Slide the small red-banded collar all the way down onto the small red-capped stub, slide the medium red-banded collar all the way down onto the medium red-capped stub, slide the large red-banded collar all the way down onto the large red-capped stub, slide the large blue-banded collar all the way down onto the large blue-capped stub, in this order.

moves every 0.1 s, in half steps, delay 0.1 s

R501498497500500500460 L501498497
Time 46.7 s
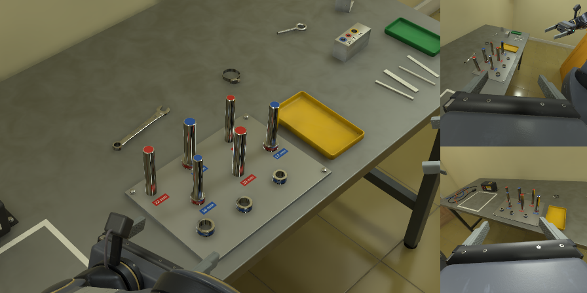C544 R590710473412537529532504595110e632619422 L488699411547540579586500449110e496619324

R489502501499502498460
R469506505499502494460
R453510508498504490500
R448510511497504488500
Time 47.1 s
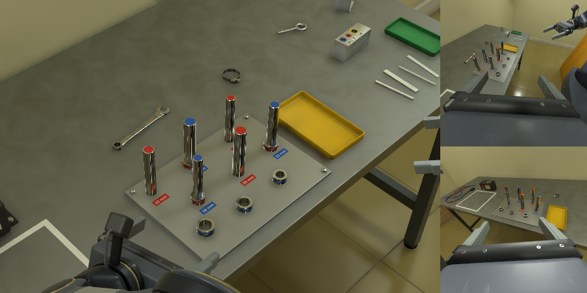C544 R586711474413540529533504594102e632619422 L488698411547540579586500449110e496619324

R437514512496506486460
R420518517494508483472 L502500499
R407522519493508479500
R404522520493510479500
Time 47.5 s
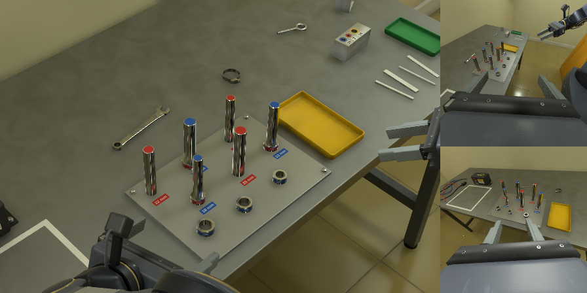C544 R570715477419550531538504592052e630618421 L488699411547540579586500449110e496619324

R402524521493510479500
R402524521493510479500
R404524520493510479500
R407526519492508482500
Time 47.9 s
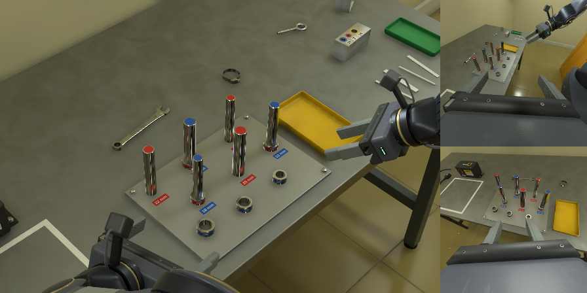C544 R550720482430563533545502589052e628621430 L488699411547540579586500449110e496619324

R413526516492508482500
R421524515492508484500
R424520513495506485500
R423524518493508485500 L501498497
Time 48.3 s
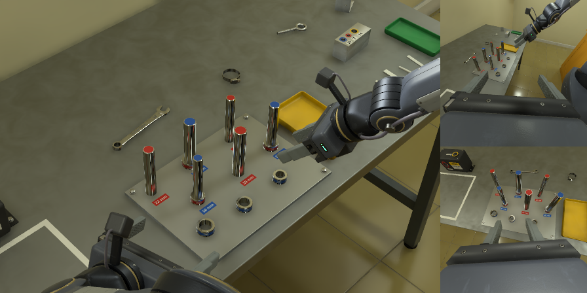C544 R532726486441574532550502587052e614624441 L488699411547540579586499449110e496619324

R415530522492508484500
R409536522492510482500e402536532
R408538521490510483500e402544532
R410542520490508483500e407554532
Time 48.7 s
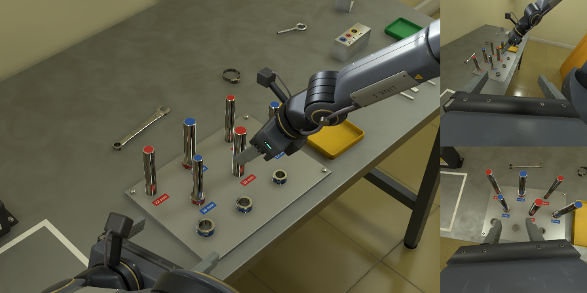C544 R513733490452582531555501583052e594629447 L488699411547540579586500449110e496619323

R412548519491508485500
R424552517491508486500
R440552513493506490500
R464548508497504493500
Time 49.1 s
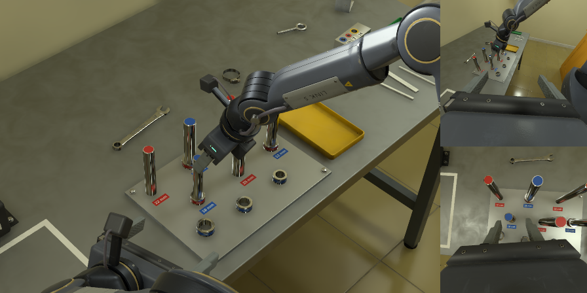C544 R496744494464589527560500580052e575641453 L488699411547540579586499449110e496619323

R482536504
R496520502
R501510502
hold
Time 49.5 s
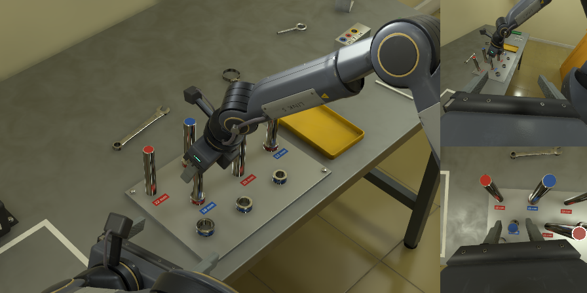C544 R492751495466590526561500579052e568649455 L488699411547540579586499449110e496619323

hold
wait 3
R504496498
hold
hold
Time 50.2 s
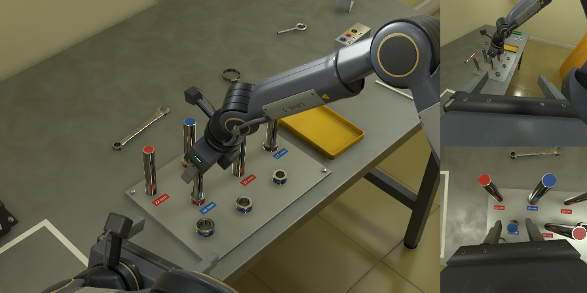C544 R492751495466590526561500579052e568649455 L488699411547540579586499449110e496619323

hold
R503498497500496500492
R503498497500490500500
R503504497500484500500
R503514497500480500500
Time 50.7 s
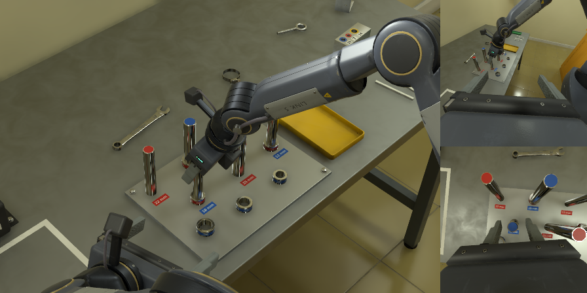C544 R492751495465590525557500582052e569649456 L488699411547540579586499449110e496619323

R503534497498478501500
R503554497498480501500
R503560497500486500500
R503554497
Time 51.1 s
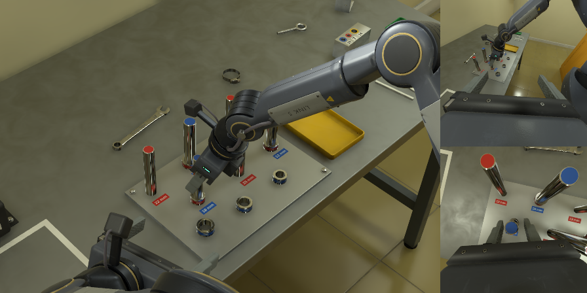C544 R492759494462591519545500589044e572655462 L488699411547540579586499449110e496619323

R504542498
R502530499
R502518499
R502512499
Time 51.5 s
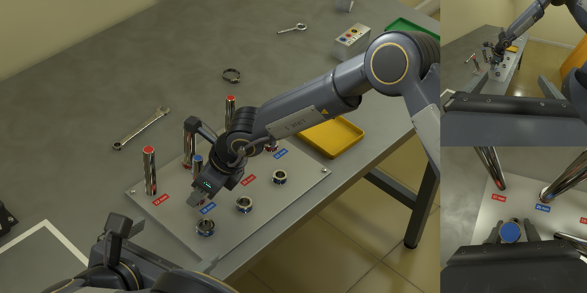C544 R492768494462591519543500590044e569661464 L488699411547540579586499449110e496619323

R502506499
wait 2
R502498499500500500460
R502498499500500500460
R502498499501500502460
hold
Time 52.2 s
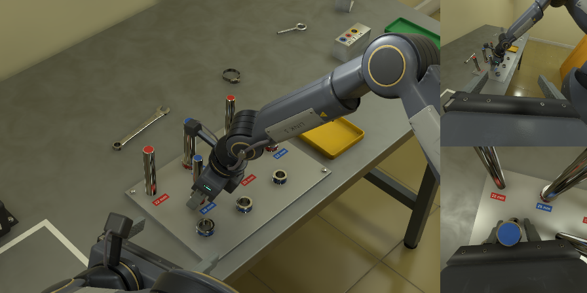C544 R492769494462591519543500590044e569662464 L488699411547540579586499449110e496619323

R502498499500500500460
R502498499500500500471
R502496499
R502484499
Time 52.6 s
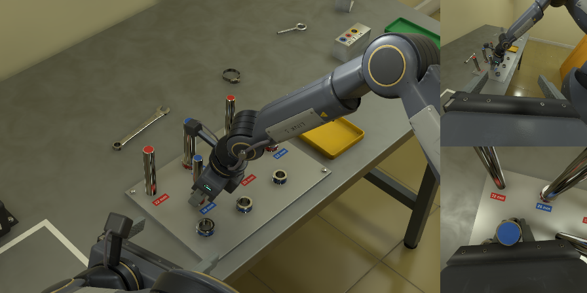C544 R492769494461590519543500590028e569662464 L488699411547540579586499449110e496619323

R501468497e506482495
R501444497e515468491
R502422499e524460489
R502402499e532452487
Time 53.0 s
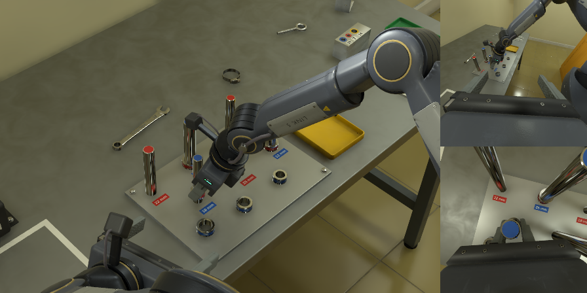C544 R492763494461590519543500590028e570658463 L488699411547540579586499449110e496619323

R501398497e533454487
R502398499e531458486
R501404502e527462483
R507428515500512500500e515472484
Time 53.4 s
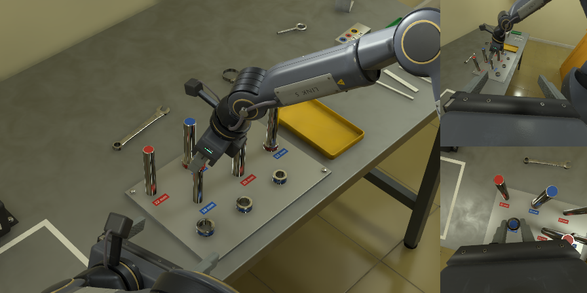C544 R492743494461590519544500590028e577647460 L488699411547540579586499449110e496619323

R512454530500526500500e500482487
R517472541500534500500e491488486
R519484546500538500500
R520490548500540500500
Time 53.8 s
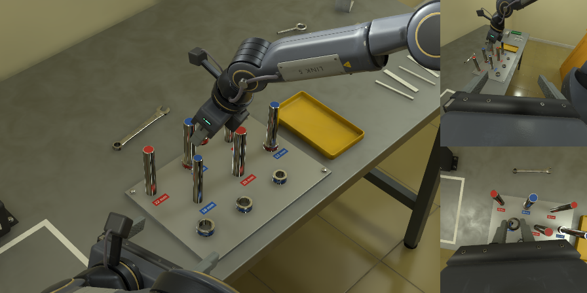C544 R494731499465590524556500583028e579643456 L488699411547540579586500449110e496619323

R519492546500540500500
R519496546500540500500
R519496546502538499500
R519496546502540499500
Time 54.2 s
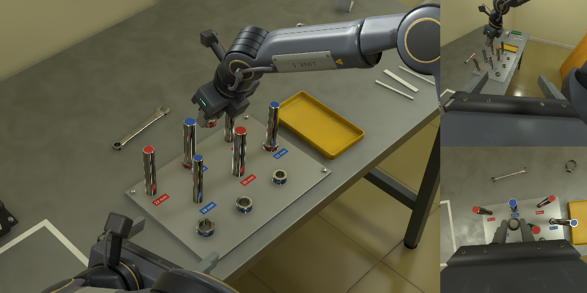C544 R498730510473590533578500563028e575643455 L488699411547540579586499449110e496619323

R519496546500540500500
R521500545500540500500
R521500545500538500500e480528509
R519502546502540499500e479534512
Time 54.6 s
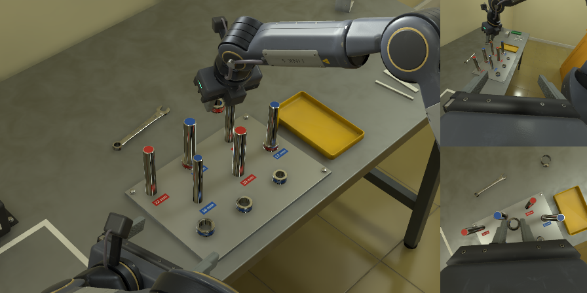C544 R502730520484591539593500538028e570646454 L488699411547540579586499449110e496619323

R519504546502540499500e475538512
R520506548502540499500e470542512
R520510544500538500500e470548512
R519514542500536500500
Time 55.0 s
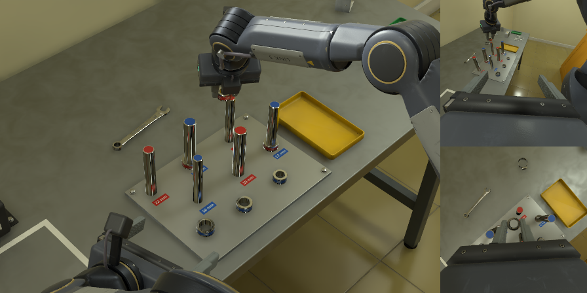C544 R506731530496590542600500510028e565653457 L488699411547540579586500449110e496619323

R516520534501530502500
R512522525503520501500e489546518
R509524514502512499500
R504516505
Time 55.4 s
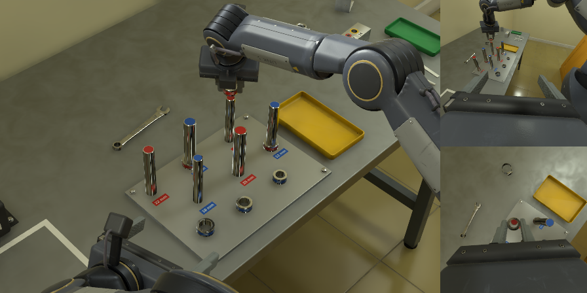C544 R509735537505590542599500488028e561663460 L488699411547540579586499449110e496619323

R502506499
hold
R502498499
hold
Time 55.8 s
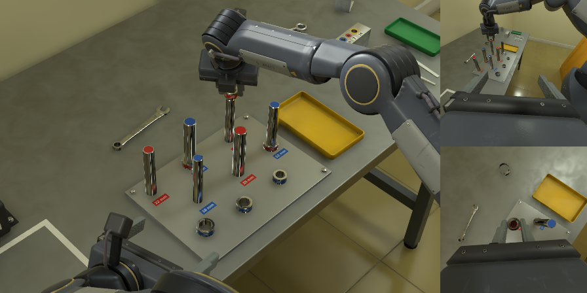C544 R509738538507590543599500485028e561666461 L488699411547540579586499449110e496619323

hold
R501502497
R500506496
R500508496
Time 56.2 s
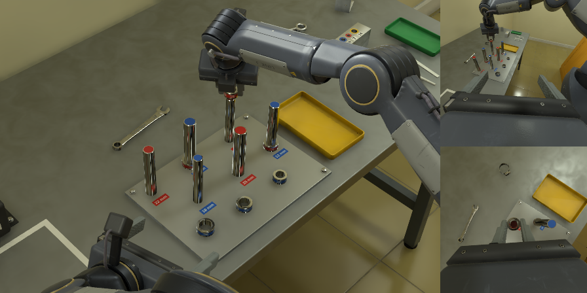C544 R509738538507590543599500485028e561666461 L488699411547540579586499449110e496619323

R501508497
R504510498
R504510498
hold
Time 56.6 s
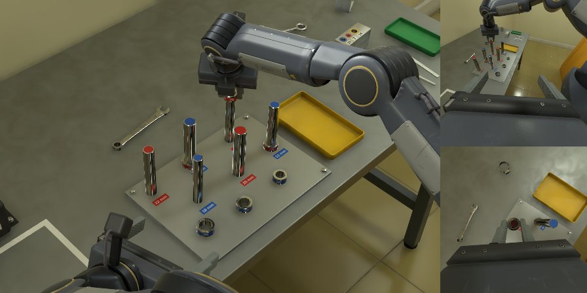C544 R509740538507590543599500485028e561667461 L488698411547540579586500449110e496619323

hold
hold
R501498497
hold
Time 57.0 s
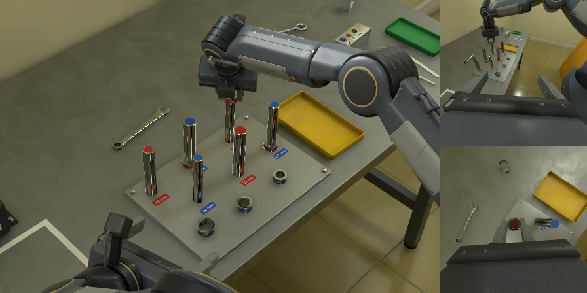C544 R509741538507590543599500485028e560667461 L488699411547540579586499449110e496619323

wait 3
R501512497
R501530497
R501554497
R501572497
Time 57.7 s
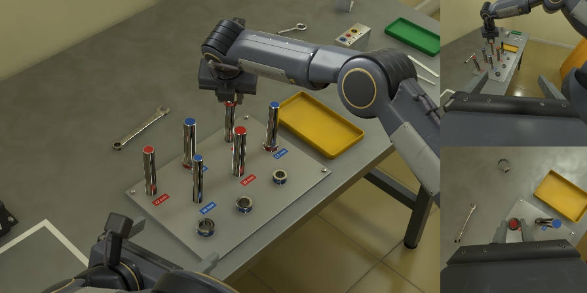C544 R509744538507590543599499485028e560668461 L488699411547540579586499449110e496619323

R501578497
R501574497
R501564497
R501556497
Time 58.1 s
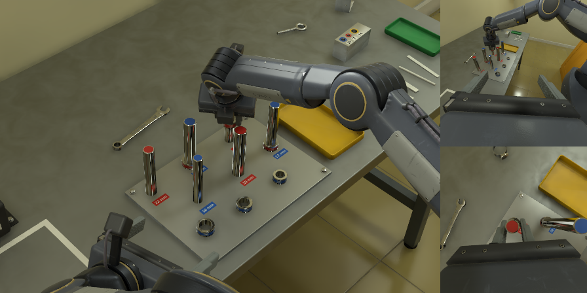C544 R509758538507590542599499485028e558677463 L488699411547540579586499449110e496619323

R501542497
R501526497501500502516
R501512497
hold
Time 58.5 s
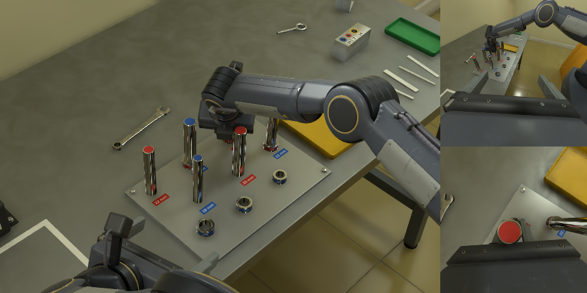C544 R509769538507590543599500485028e557683464 L488699411547540579586499449110e496619323

hold
hold
R502496499
hold
hold
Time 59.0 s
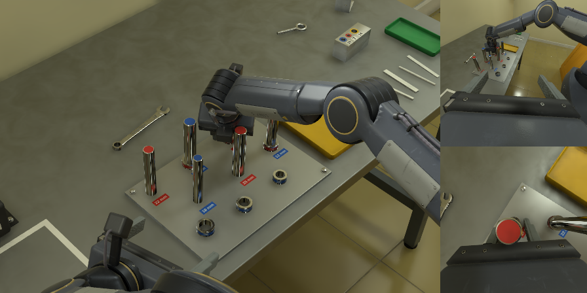C544 R509770538506590543599500485044e557684464 L488699411547540579586499449110e496619323

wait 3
R502496499
hold
hold
R504498498
hold
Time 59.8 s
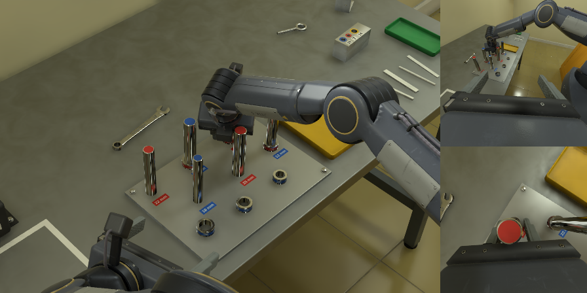C544 R509770538506590543599500485044e557684464 L488699411547540579586499449110e496619323

R502496499
R502484499
R502468499
R504440498
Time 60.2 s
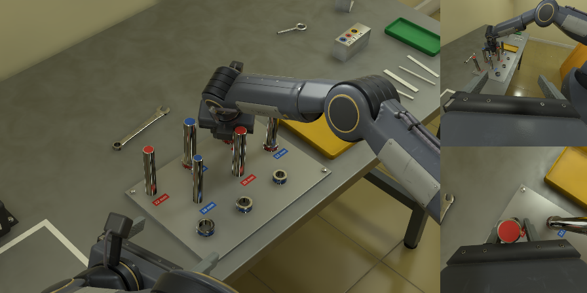C544 R509768538506590543599500485044e557683464 L488699411547540579586499449110e496619323

R504420498500498500503e507448492
R507398497502492499500e515428489
R514390496504486498500e527418487
R522394496508478498500e542410487
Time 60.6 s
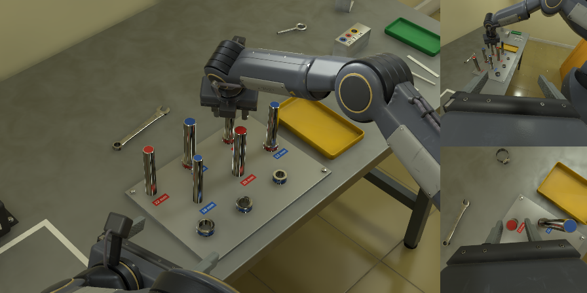C544 R510750538505590544599500489047e560671462 L488699411547540579586499449110e496619323

R529408495511470499500e552410485
R535430495513466500500
R536458492514464502500
R537478494514464502500
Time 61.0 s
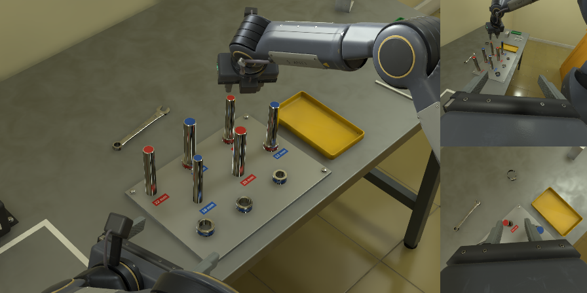C544 R515733537494585552599500511047e570652459 L488699411547540579586499449110e496619323

R536492492512464503500
R536506492512462503500
R536520492513462505500
R534544493512464508500
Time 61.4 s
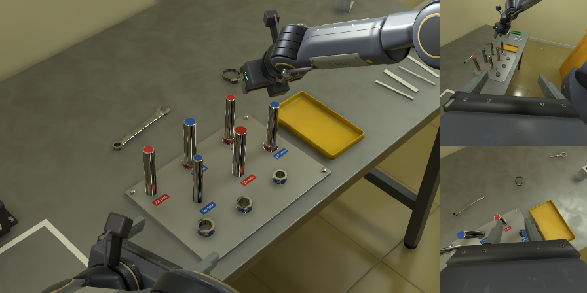C544 R523733535478580556593499538047e582642458 L488699411547540579586499449110e496619323

R534568493512466508500
R530594493509472505500
R518604492504480505500e403548494
R511594495503488503500e403562496
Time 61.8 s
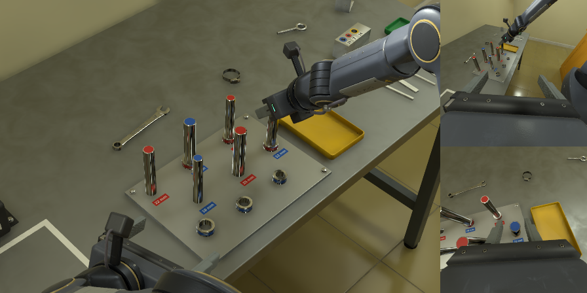C544 R529749534462575555582500557047e581644459 L488699411547540579586500449110e496619323

R508582498503494503500e424564502
R504560498
R502544499
R502522499
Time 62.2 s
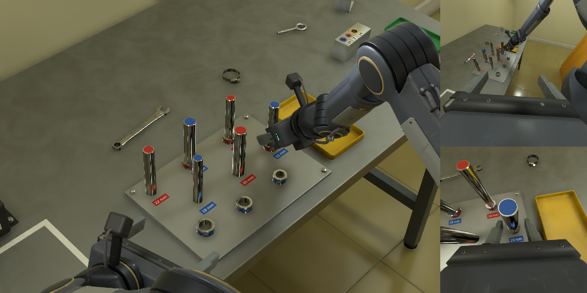C544 R530765534459573554580500561047e565656459 L488698411547540579586500449110e496619323

R502508499
hold
hold
hold
R501502497
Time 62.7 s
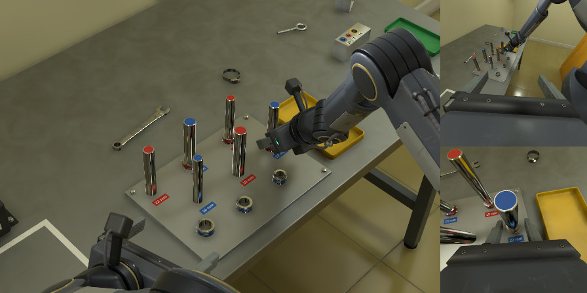C544 R530767534459573554580500561047e563659459 L488699411547540579586499449110e496619323

R500504496500500500460
R498504496500500500460
R499500498500500500460
hold
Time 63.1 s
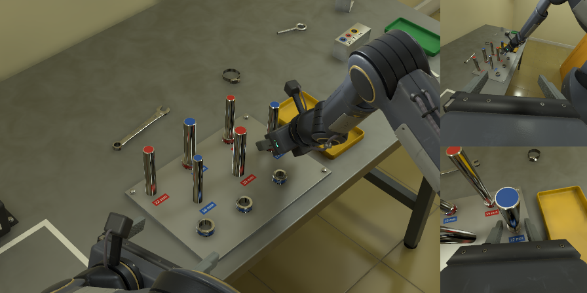C544 R530768534459573554580500561047e562660459 L488699411547540579586499449110e496619323

hold
R502498499500500500468
R502496499
R502484499
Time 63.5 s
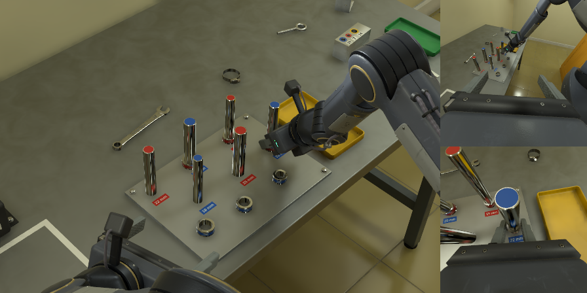C544 R530768534459573554580500561031e562660459 L488699411547540579586499449110e496619323

R501468497
R501442497
R501422497
R501410497
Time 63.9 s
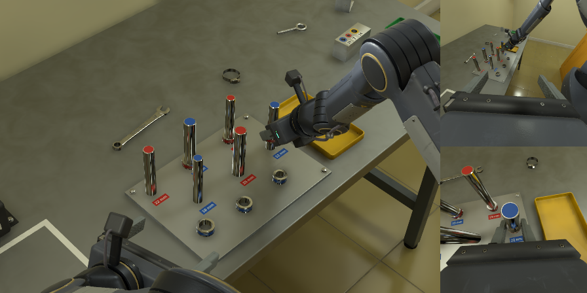C544 R530762534459573554580500560031e566654458 L488699411547540579586499449110e496619323

R500410496
R501412497
R499422498
R496426495
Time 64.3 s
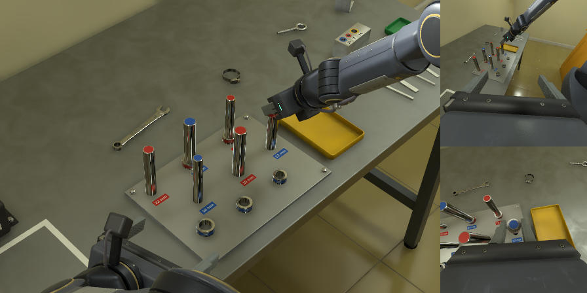C544 R530742534460574554580499560031e584642458 L488699411547540579586499449110e496619323

R475440485501500502500
R449456471500504500500
R425472458500506500500
R414482452500508500500
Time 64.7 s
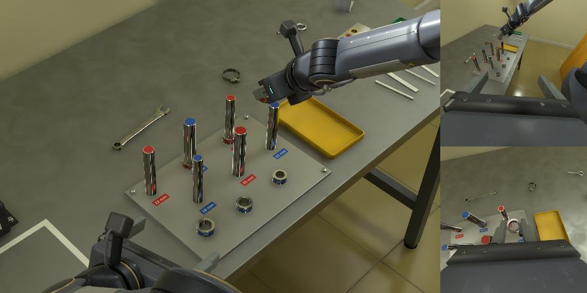C544 R523730530460573555581500559031e595639459 L488699411547540579586499449110e496619324

R411490451500510500500
R410494449500510500500
R413496450500508500500
R413498450501508502500
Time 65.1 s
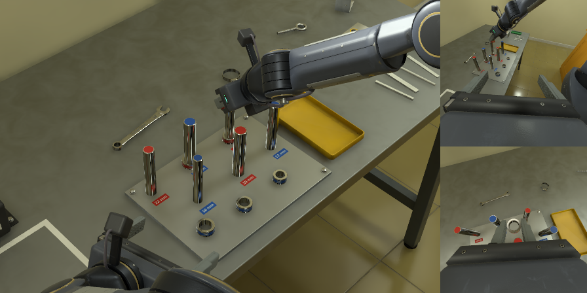C544 R504729520464573557584500554031e580638453 L488699411547540579586499449110e496619324

R410500449501510502500
R410502449502510499500
R410506449500508500500
R414512452500508500500
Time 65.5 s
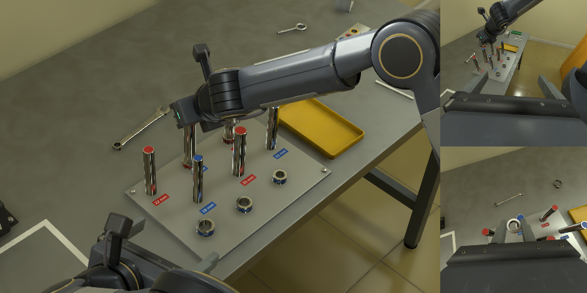C544 R485729509468573560588499548031e566642448 L488699411547540579586499449110e496619323

R425518458501506502500
R440522466501506502500
R466522478
R483522486
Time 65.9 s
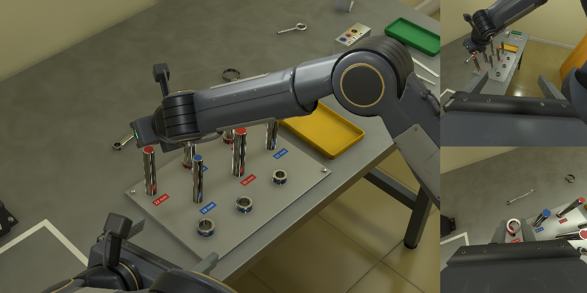C544 R470734501470573561590500543031e553651444 L488699411547540579586499449110e496619323

R496514495
R500506500
hold
hold
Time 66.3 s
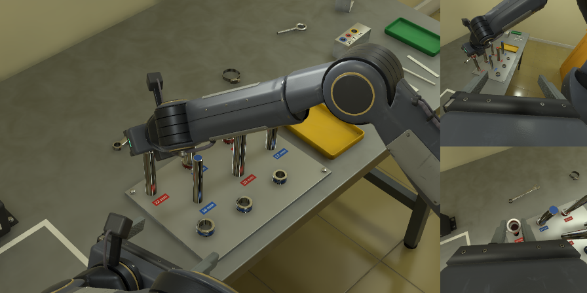C544 R468736500470573562590500543031e550653443 L488699411547540579586499449110e496619323

hold
R505502497
R505504497
R504506498
R504508498
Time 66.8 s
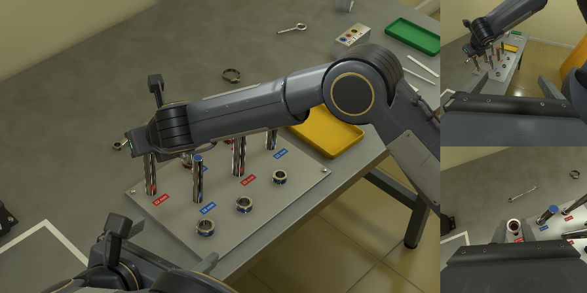C544 R469737500470573561590500543031e550654443 L488699411547540579586499449110e496619323

R503510501
R502510499
hold
R504500498500502500500
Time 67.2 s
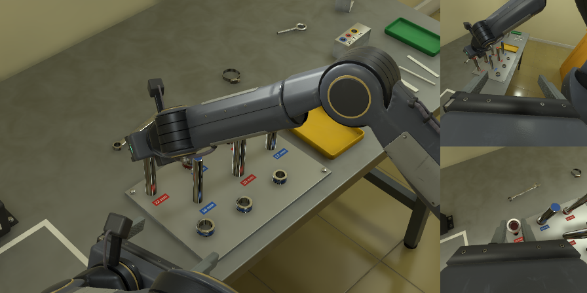C544 R469740500470573561590500543031e549655443 L488699411547540579586499449110e496619323

hold
R502498499500500500500
hold
R502500499
R504510498
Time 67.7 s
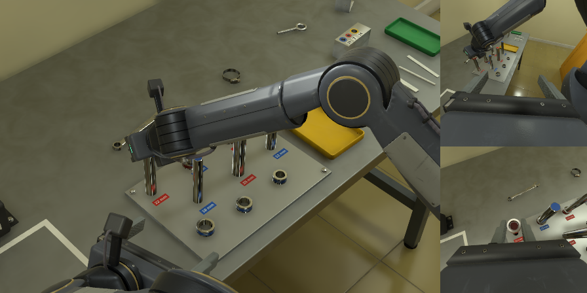C544 R469740500471573562590500543031e549655443 L488699411547540579586499449110e496619323

R504524498
R502546499
R502564499
R502578499
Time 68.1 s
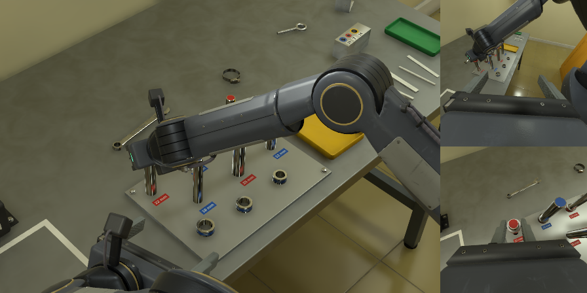C544 R469747500471573562590500543031e547658443 L488699411547540579586499449110e496619323

R504582498
R504574498
R504560498
R502540499e484532494
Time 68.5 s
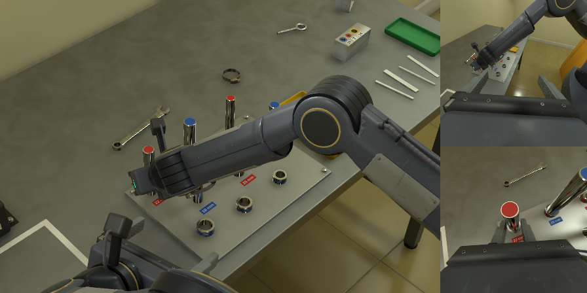C544 R469763500471573562590500543031e542668443 L488699411547540579586499449110e496619323

R502526499500500500516
R502510499
hold
hold
